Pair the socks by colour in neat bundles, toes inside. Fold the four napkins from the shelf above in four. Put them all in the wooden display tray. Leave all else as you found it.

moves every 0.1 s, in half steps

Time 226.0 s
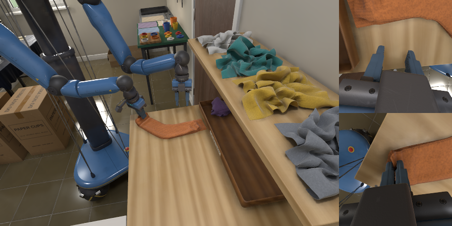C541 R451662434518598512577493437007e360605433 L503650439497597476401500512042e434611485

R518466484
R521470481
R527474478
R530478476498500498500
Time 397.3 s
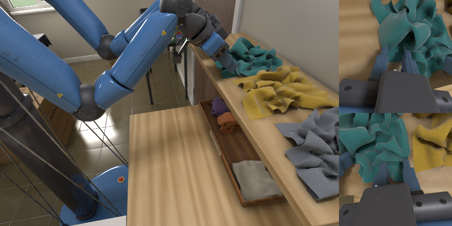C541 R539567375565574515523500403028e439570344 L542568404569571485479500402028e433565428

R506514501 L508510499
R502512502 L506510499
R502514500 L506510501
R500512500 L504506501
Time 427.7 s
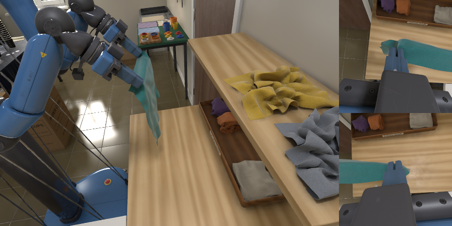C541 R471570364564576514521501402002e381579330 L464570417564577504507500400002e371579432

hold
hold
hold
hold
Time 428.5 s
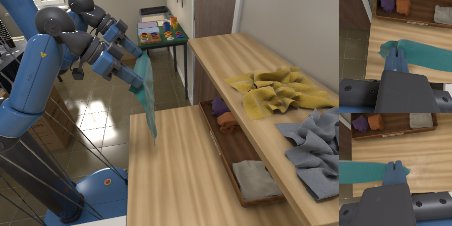C541 R471570364564576514521501402002e381579330 L464570417564577504507500400002e371579432

hold
hold
hold
hold
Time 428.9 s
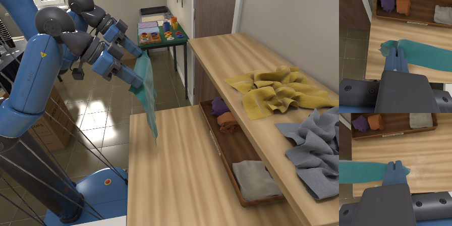C541 R471570364564576514521501402002e381579330 L464570417564577504507500400002e371579432

hold
hold
hold
hold
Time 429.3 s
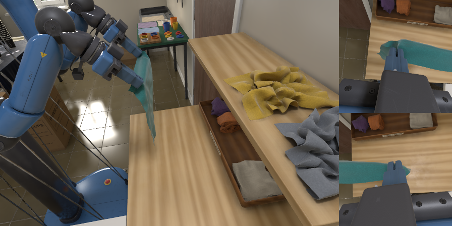C541 R471570364564576514521501402002e381579330 L464570417564577504507500400002e371579432

hold
hold
hold
hold
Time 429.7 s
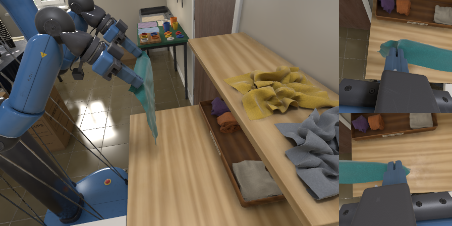C541 R471570364564576514521501402002e381579330 L464570417564577504507500400002e371579432

hold
hold
hold
hold
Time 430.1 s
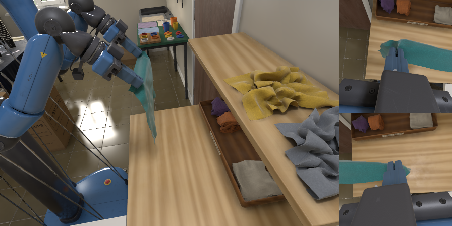C541 R471570364564576514521501402002e381579330 L464570417564577504507500400002e371579432

hold
hold
hold
hold
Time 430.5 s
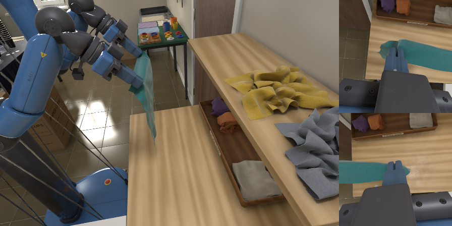C541 R471570364564576514521501402002e381579330 L464570417564577504507500400002e371579432

hold
hold
hold
L500502502
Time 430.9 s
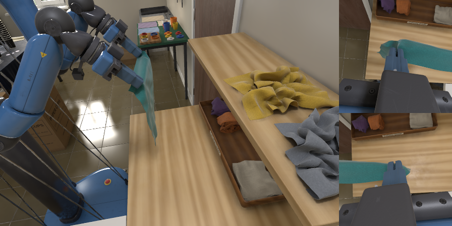C541 R471570364564576514521501402002e381579330 L464570417564577504507500400002e371579432

R500508500e500510500 L500510502e498510500
R500524500e500524500 L500524500e500524500
R500538500e498536500 L500538500e498536500
R500548500e492540497 L500548500e492540503
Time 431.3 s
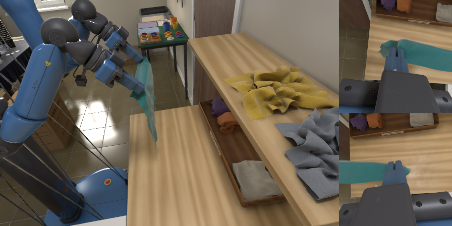C541 R472576364564576514521501402002e380584330 L464577417564577504507500400002e370583433

R500548500e492540497 L500546500e493540503
R498540498e498540500 L500538500e498540500
R498538498e500540500 L500538500e500540500
R500540500e500540500 L500540502e500540500
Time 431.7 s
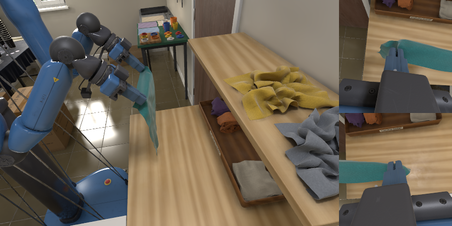C541 R471586364564576514521501402002e379593329 L464586417564577504507500400002e369592433

R500538500e502540500 L500538502e500540500
R500536500e502540500 L500536500e500540500
R500534500e504540503 L500534500e504540499
R500524500e511538506 L500524500e510538497
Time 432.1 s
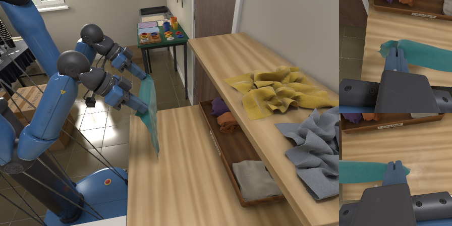C541 R471594364564576514521501402002e380601329 L464594417564577504507500400002e370601433

hold
hold
hold
hold
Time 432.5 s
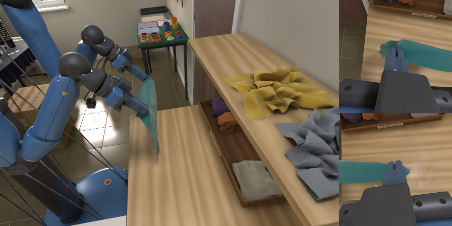C541 R471594364564576514521501402002e381604330 L464595417564577504507500400002e371604432

hold
hold
hold
R506512499 L504512503499498508500
R510524499 L508524503500498516500
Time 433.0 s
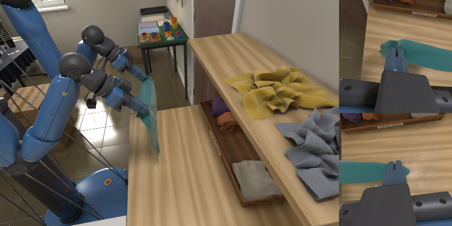C541 R472595364564576514521501402002e380604330 L464596417562578504507500400002e372603432

R512528502498502502500 L510530503499498518500
R514526500 L510530501499498520500
R514526500 L510528501499498520500
R514528502500502500500 L510526503499498518500
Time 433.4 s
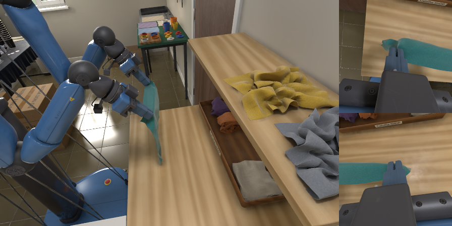C541 R475602364563576513520500402002e379604329 L467602417549587504508500400002e379602431

R520528503 L518530505498498514500
R526530502500502500500 L525532506499498508500
R530532502 L531534507501498506500
R532534503498502500500 L534534505501496506500
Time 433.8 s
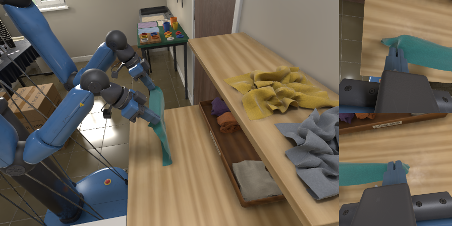C541 R480609365563577512519500402002e380604330 L472610418542591504510500400002e383601430

R540538504498504502500 L540538506499496506500
R546540505 L545540509499498506500
R549540507 L547542509499498506500
R550542505500502502500 L549542507499498504500
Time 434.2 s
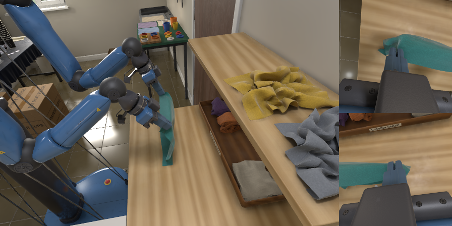C541 R490618366563577510517500401002e385604332 L482619420537593504512500401002e390600430

R548542505 L549542509501498504500
R548542505500502502500 L549542509501498506500
R548542505 L549542507499498506500
R550540505500502500500 L549542507499498504500
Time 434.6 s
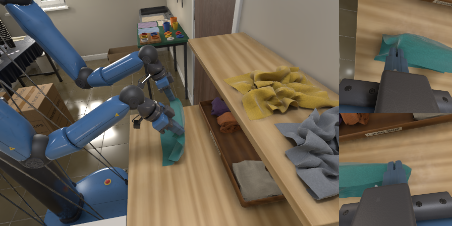C541 R501627368561578510516500401002e393602334 L493628421532595504513500401002e398596430

R550540505500504502500 L549542509499498504500
R546538505 L545538509499500504500
R528524502 L527524506500500502500
hold
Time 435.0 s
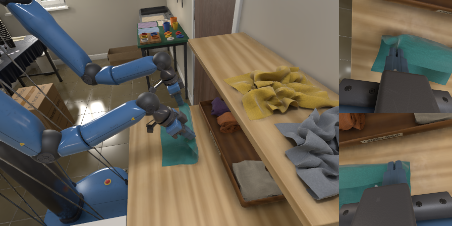C541 R510635369561579509514500401002e400601337 L502636423529596503514499401002e406593430

hold
hold
L500498502502500500500
hold
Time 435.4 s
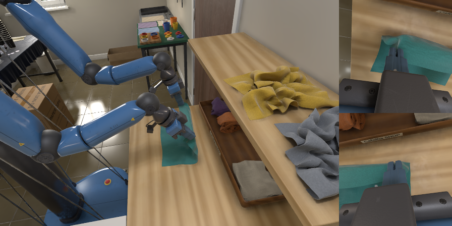C541 R510635369561579509514500401002e400601337 L501636423529596504514500401002e406592430

R500502498 L500502500
R485518494498500502500 L484520496
R467536489497500504500 L467538493
R457544488499500504500 L459546490500500502500
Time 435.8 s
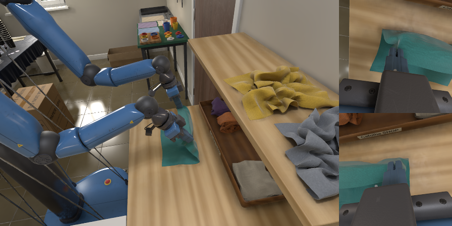C541 R507640368559580509514500401002e397602336 L499641422529596504514500401002e403594430

R455546487499500504500 L459546490
R457548488497500506500 L461548490502500502500
R461548488497500506500 L463548493
R463548491499500506500 L465548493500500502500
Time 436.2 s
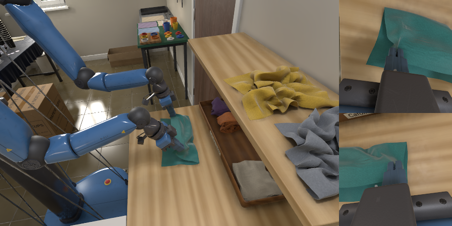C541 R499649366557582508515500401002e389603333 L491650420527596504514500401002e395598430

R461546490499502508500 L465546493500500502500
R463540491499502508500 L467540493
R469532491497500506500 L470532496
R473530492497500506500 L474528496
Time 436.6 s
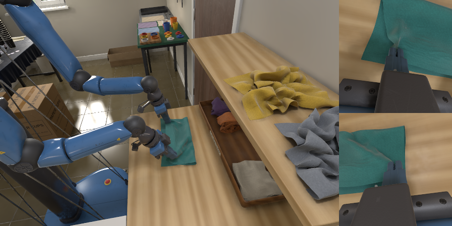C541 R490659364552585507514500401002e385604331 L483660418526597503514500401002e389600430

R475528494499500508500 L478528497
R482522495 L484524498
R492518497 L492518501
L498508502
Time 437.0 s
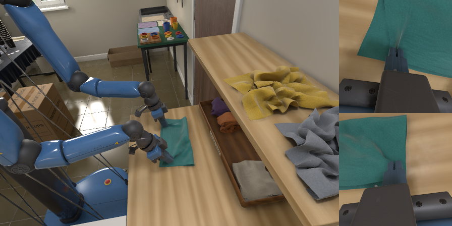C541 R486664364549587507514500401002e383604331 L480665417526597503514500401002e387601430

R498502498
hold
hold
R489500506497508504500 L497498508502506500500
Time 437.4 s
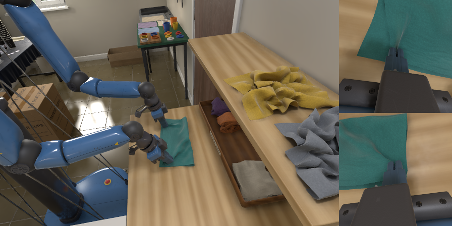C541 R486665364549587507513500401002e383604331 L480665417526597503513500401002e387601430

R478498515499514508500 L496498516502512502500
R473496518499516508500 L495498520500516502500
R473498518499514508500 L495498520500516502500
R482506512499508506500 L496500512
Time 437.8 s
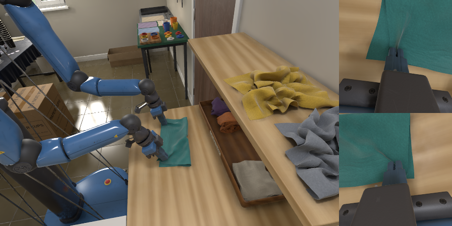C541 R480664368544590501503500400002e383604331 L479665421524597500502500400002e386601432

R492514503 L497504506
hold
R500504498
hold
hold
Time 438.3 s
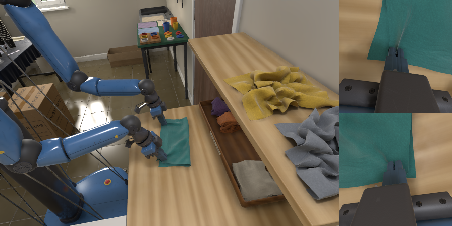C541 R480666368544590501502500400002e383604331 L478666422524597501502500400002e385601432

L500500500
R498504498500502500508 L500500500500500500510
R499504494 L500500502500500500506
R499504490498500502517 L499500506500500500509
R500502488 L501500506
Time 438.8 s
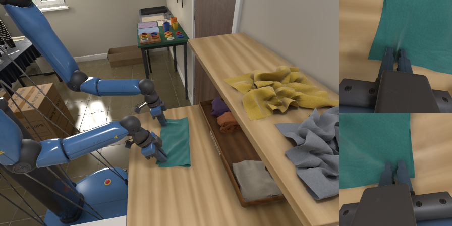C541 R480666367544590501502500400018e383604331 L478666422524597500502500400012e385601432

R500502488500500500510 L501500506500500500505
R500502488 L501498506
R500502488500500500510 L499498506500500500505
R500502488 L499500506
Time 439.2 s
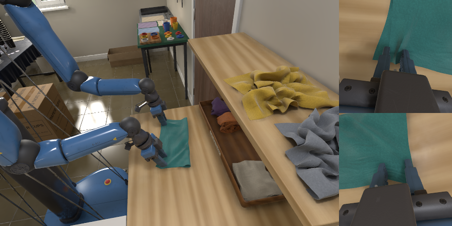C541 R480666364544590501502500400038e382604331 L478666424524597500502500400022e385601432

R501502490 L499500506
R501502494
R500498498 L500498500
R500484498 L500486500
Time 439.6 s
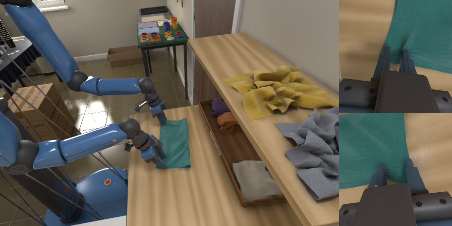C541 R480666363544590501502500400038e382604330 L478666424524597500502500400022e385601433

R500468500 L499472504
R500460502 L499466506
R500462502 L499468504
R500476500 L500480502
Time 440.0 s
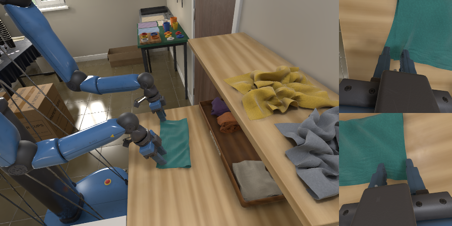C541 R480658363544590501502500400038e381604330 L478659425524597500502500400022e384601433

hold
hold
hold
B502500500
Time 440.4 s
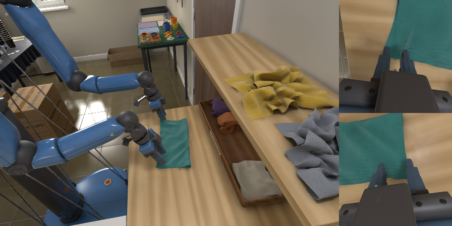C541 R480657363544590500502500400038e381604330 L478658425524597500502500400022e384601433

B508500500
B516500500
B524499500
B529499499
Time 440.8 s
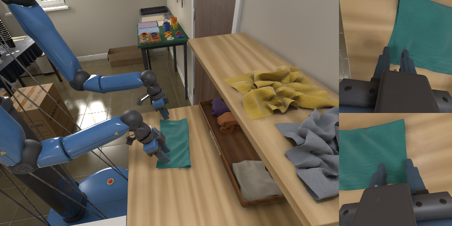C541 R486657364544590500502500400038e387604331 L484658426525597500502500400022e390601434

B531499499
B530500500
B526500500
B519500500
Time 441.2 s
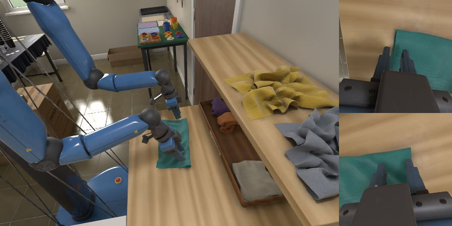C541 R500658365544590500501500400038e401604332 L498659427524597500502500400022e404601435

B511499500
hold
hold
hold
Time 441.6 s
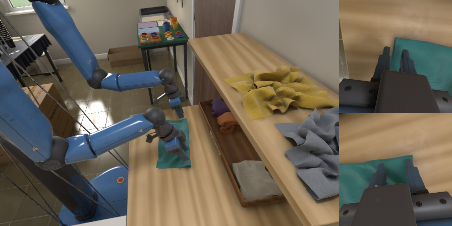C541 R502658365544590500501500400038e403604333 L501658428524597500502500400022e407601435

hold
hold
hold
hold
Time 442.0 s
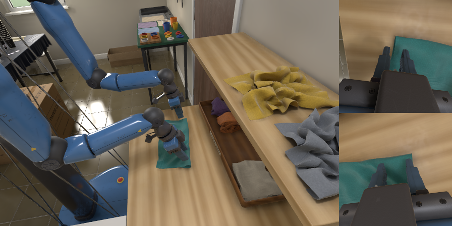C541 R502657365544590500501500400038e403604333 L500658428524597500502500400022e406601435

hold
hold
R490496527499502506503 L479478531501502494503
R482494554500502512504 L459456563500504488505
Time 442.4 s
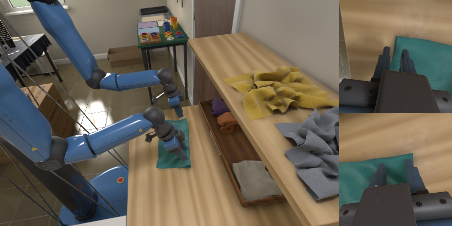C541 R501657367542591500501500400038e404604333 L499656430526597500501500400022e404602436

R481492564500502512500 L451450574498504484500
R479492562500504514506 L451450574500504484508
R481492560500504514500 L451452574502506486500
R481492560502504514500 L456454568502506486500
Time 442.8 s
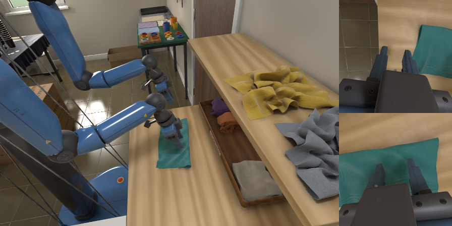C541 R497656382533594499498500400044e411603338 L488645447537593499497500400030e388604438

R481492560502502514500 L466466552501502490500
R481494560500502514503 L475482535501500494503
R483502562500504514500 L480490527
R483510562502504516500 L480490527500500498500
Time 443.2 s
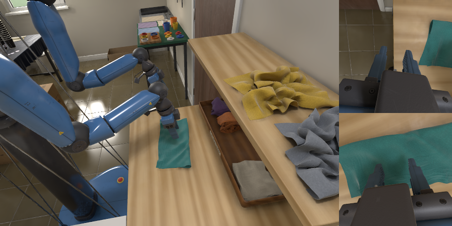C541 R493655395522597499496500400047e418601346 L482640455543590498496500400033e381604437

R483512562502504516500 L482488528501500496500
R485512562502504516500 L480488525499500496503
R485510560502504516500 L480488525
R483510560502504514503 L480488527501498496500
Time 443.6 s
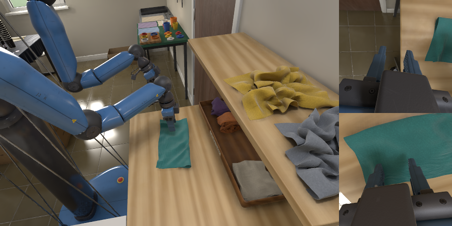C541 R490658409510600499493500400047e425597355 L477637461545589498496500400036e378604435

R483512562502506514500 L480488527
R483512558502504514500 L482490524500500498500
R491506535503502510500 L490494515500500498500
hold
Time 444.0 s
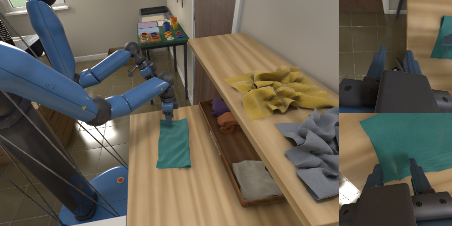C541 R486660421500600500490500401050e431592364 L474635467547588498496500400036e377604434

hold
R500498498
hold
hold
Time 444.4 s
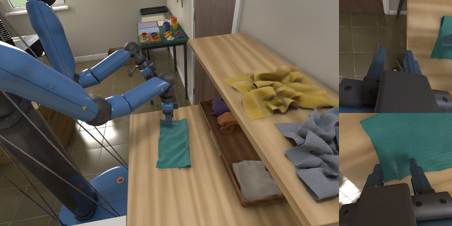C541 R486660420500600500489500401050e431592363 L474635466547588499497500400036e377604434

hold
R500512500498496500500
R500522500498490500500
R502526502498488500500
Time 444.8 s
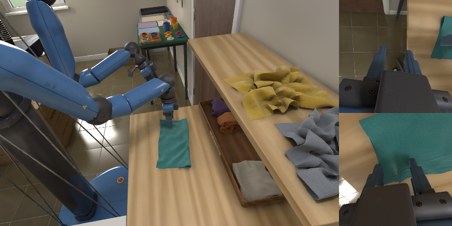C541 R486663421500600499493499400050e432591364 L474635466547588499497500400036e377604434

R502524502498490500500
R500520500500494500500
R500514500
R500508500
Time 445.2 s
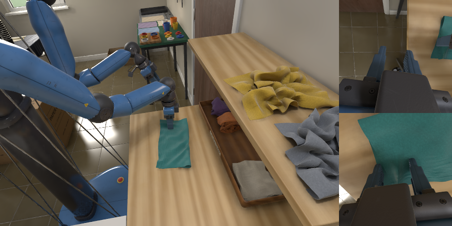C541 R487667421500600499498499400050e433590365 L474635466547588499497500400036e377604434

R500504500
R500504500
R500506500
hold
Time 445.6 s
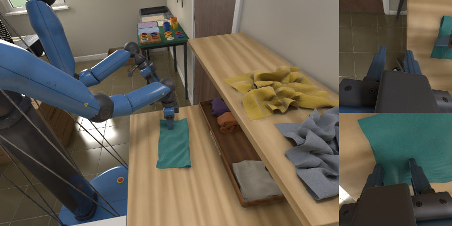C541 R487668421500600499498499400050e433590366 L474635466547588499497500400036e377604434

hold
R499506496498500500492
R499506492498500500490 L500500500
R500506488498500500490
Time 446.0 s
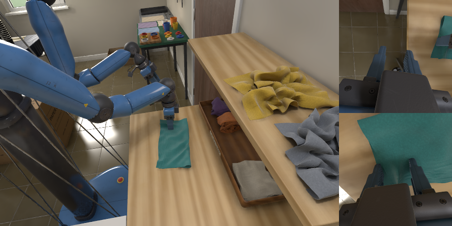C541 R487668421500600499498499400050e433591365 L474635466547588499497500400036e376604434

R498506486
R498506486
R498506486498500502490
R498506486498500502490
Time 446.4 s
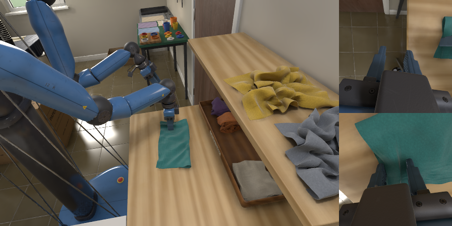C541 R487668418500600499498499400040e432591364 L474635466547588499497500400036e376604434

R498506488498500500490
R498506488
R498506488498500500490
R498506488498500502490
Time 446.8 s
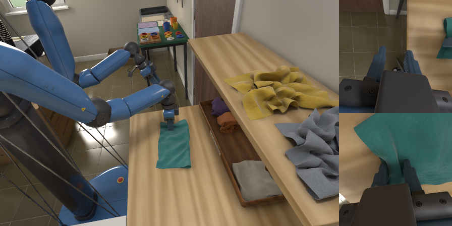C541 R487668417500600499498499400030e431592362 L474635466547588499497500400036e376604434

R497506490500500502490
R497506493500500500490
R499506496498500500490
R499506496498500502490
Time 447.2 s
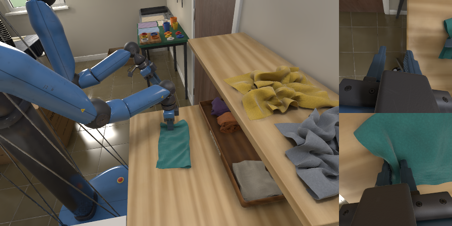C541 R487668416500600499498499400017e431593362 L474635466547588499497500400036e376604434

R499506496498500502490
R498506498500500500494
R498506498500500500494
R498506498500500500494
